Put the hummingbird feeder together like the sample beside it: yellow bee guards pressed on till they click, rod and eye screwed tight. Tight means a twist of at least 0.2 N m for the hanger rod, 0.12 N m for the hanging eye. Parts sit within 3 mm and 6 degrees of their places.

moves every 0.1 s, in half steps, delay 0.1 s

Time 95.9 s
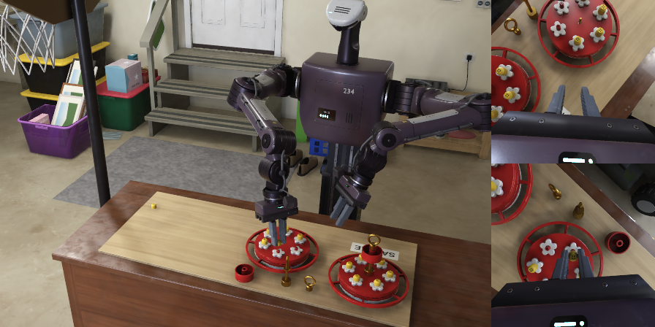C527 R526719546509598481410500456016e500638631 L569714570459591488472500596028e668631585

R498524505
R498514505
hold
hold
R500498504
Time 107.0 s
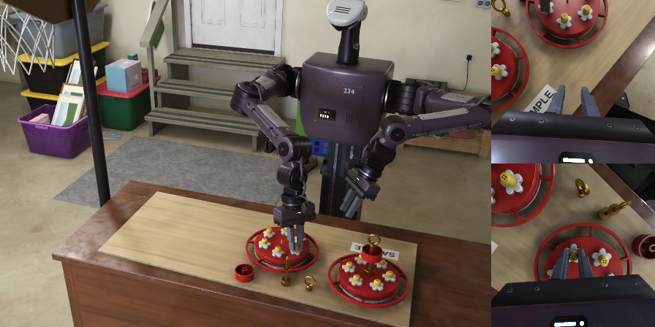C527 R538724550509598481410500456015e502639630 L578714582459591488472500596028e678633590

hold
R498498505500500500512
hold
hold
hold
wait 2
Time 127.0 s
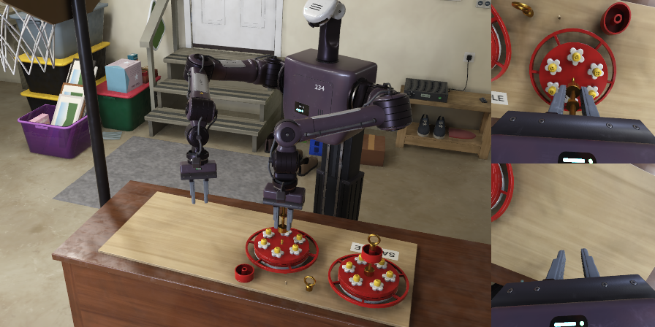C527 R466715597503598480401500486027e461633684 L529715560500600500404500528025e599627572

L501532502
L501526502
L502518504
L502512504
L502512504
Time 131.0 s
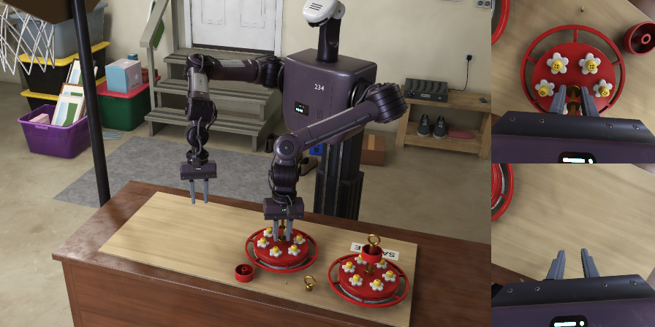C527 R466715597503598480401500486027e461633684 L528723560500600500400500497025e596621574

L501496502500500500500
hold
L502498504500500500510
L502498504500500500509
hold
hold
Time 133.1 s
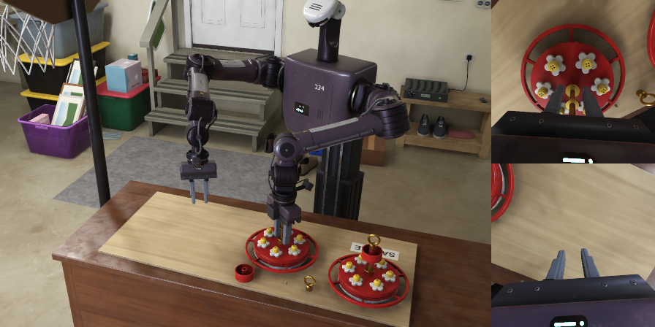C527 R466715597503598480401500486027e461633684 L529723560500600500566500425034e599631571

L499496503500390500500e490496503
L501500502500390500500
L501496502500390500500e492498502
L504500503500390500500e492498502
L501498502500392500500
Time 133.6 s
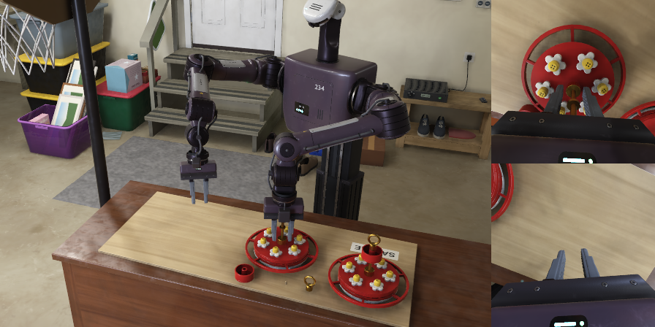C527 R466715597503598480401500486027e461633684 L529723560500600500598500520034e599630571

L502500504500390500500e489504501
L501498502500390500500e490494503
L501496502500392500500e490494503
L502498504500390500500
L500498504500390500500e489504501
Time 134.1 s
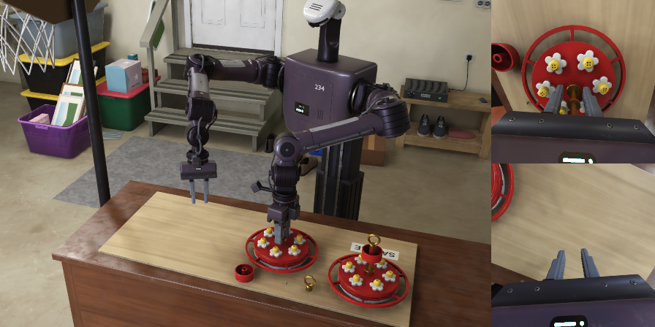C527 R466715597503598480401500486027e461633684 L529723560500600500532500595034e599631571

L504500503500390500500
L501498502500390500500e488500502
L501500502500390500500e488498502
L499496503500392500500
L502500504500390500500
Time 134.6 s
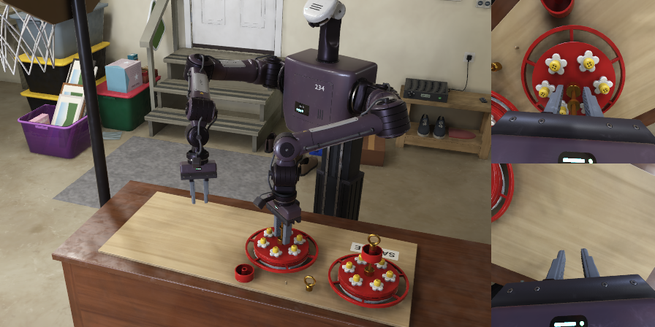C527 R466715597503598480401500486027e461633684 L528723560500600500434500575034e599631570

L503500501500398500500e496518497
L503498501500436500500
hold
hold
hold
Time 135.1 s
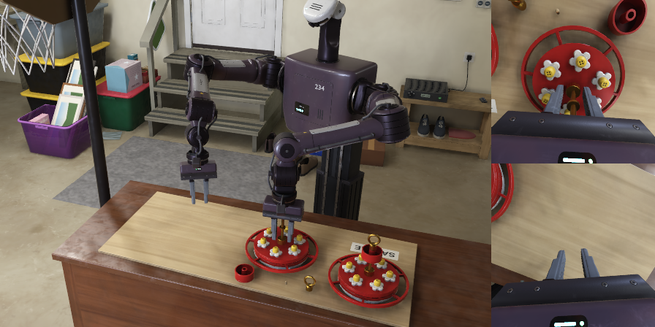C527 R466715597503598480401500486027e461633684 L529723560500600500403500525034e599634570

L500500504500500500466
hold
hold
hold
hold
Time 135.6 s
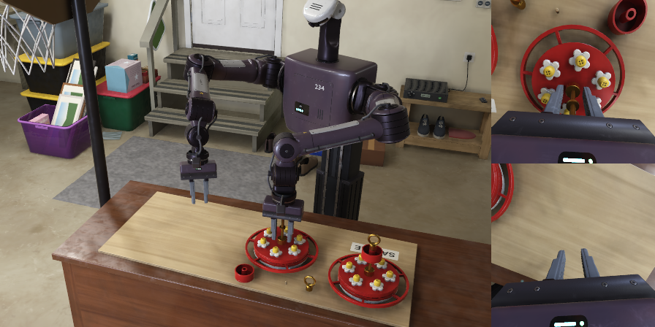C527 R466715597503598480401500486027e461633684 L528723560500600500403500525025e599634570

hold
hold
hold
L502498504500510500500
L502498504500524500500
L502500504500550500500
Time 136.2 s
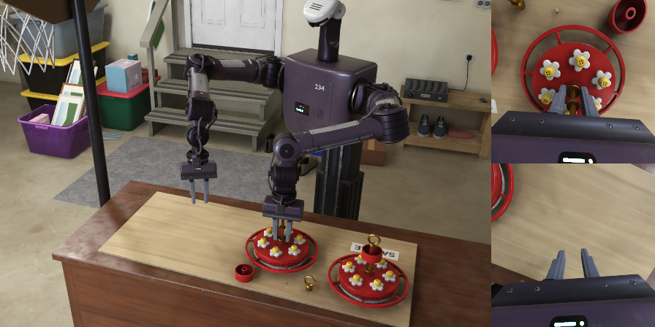C527 R466715597503598480401500486027e461633684 L528723560500600500405500530025e599633570

L502500504500584500500e491486505
L502500504500604500500
L502500504500608500500
L501500502500610500500e486480507
L501500502500610500500
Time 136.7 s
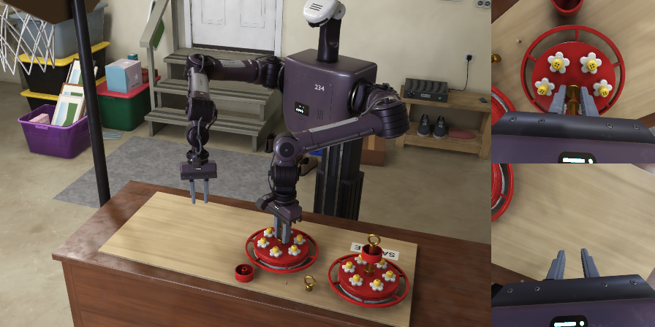C527 R466715597503598480401500486027e461633684 L528723560500600500460500592025e598629571

L501500502500610500500
L503500501500610500500e484480508
L503498501500610500500
L503498501500608500500e490496503
L503498501500608500500e493508499
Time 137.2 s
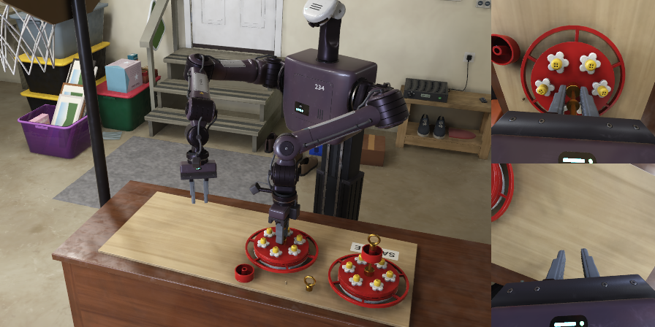C527 R466715597503598480401500486027e461633684 L528723560500600500560500580024e597624573

L503498501500610500500
L503498501500610500500e491504500
L501498502498610501500
L500498500498610501500e491506500
L500498500500610500500
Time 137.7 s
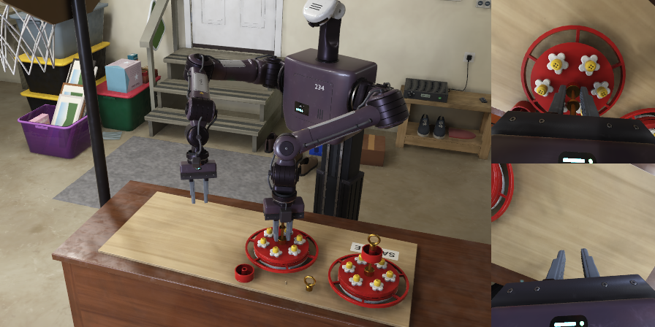C527 R466715597503598480401500486027e461633684 L529723560500600500599500489024e597624573

L500498500500610500500e494502501
L500498500498610501500
L501498502500610500500e495508498
L501498502500610500500
L501498502500610500500e496504500
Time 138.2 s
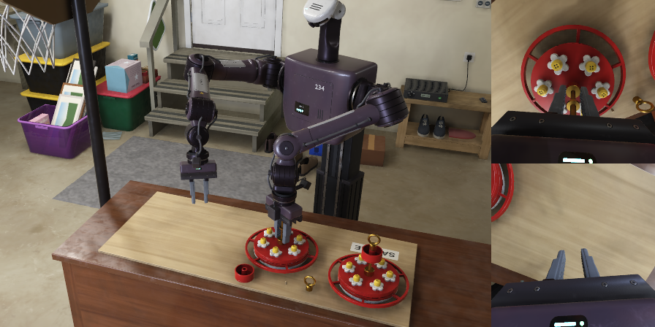C527 R466715597503598480401500486027e461633684 L529723560500600500541500409024e596624573

L501498502500610500500
L501498502501610502500e496502500
L501498502501610502500e495508498
L501498502500610500500e493506499
L502498504500610500500
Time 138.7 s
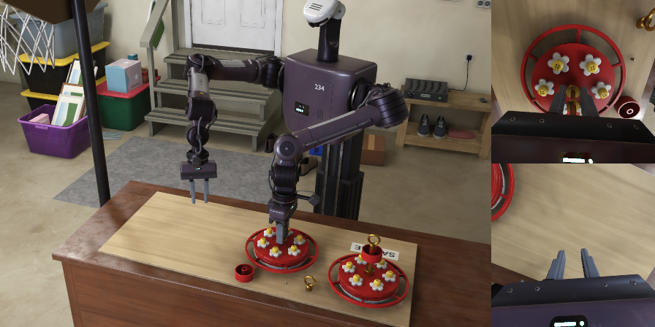C527 R466715597503598480401500486027e461633684 L529723560500600500441500419024e597624573

L502498504500610500500
L502498504500610500500
L502498504500584500500
L502498504499540498500
hold
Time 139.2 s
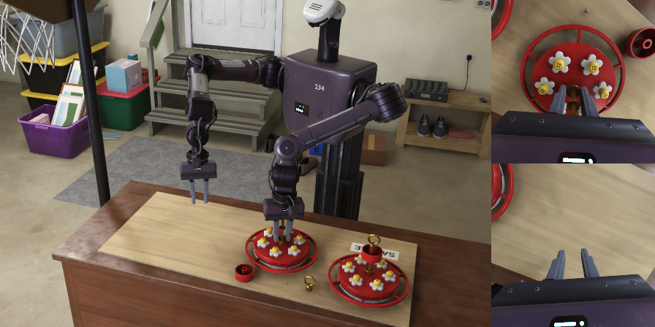C527 R466715597503598480401500486027e461633684 L528723560500600500400500495024e595620575

hold
L502498504500500500510
L502498504500500500509
hold
hold
hold
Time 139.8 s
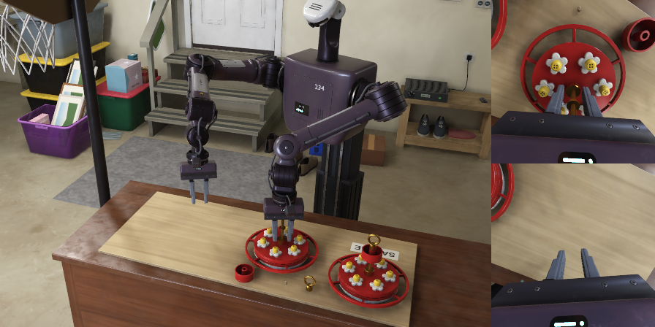C527 R466715597503598480401500486027e461633684 L529723560500600500400500497034e595620575

hold
L501498502500492500500
L501498502500456500500
L501498502500416500500
L502500504500398500500
